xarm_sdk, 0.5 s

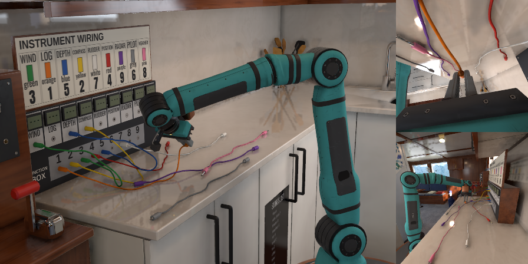R 557 217 87, -6 -76 -64, 100 -7 -1, 13. Camera -210 1647 541, 44 -86 -25, -89 -45 -2
arm.set_servo_cartesian([557.0, 216.5, 87.0, -179.5, 50.0, 86.4])
arm.set_gripper_position(97)

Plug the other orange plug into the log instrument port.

arm.set_servo_cartesian([603.3, 294.3, 128.6, -180.5, 50.1, 109.3])
arm.set_gripper_position(0)
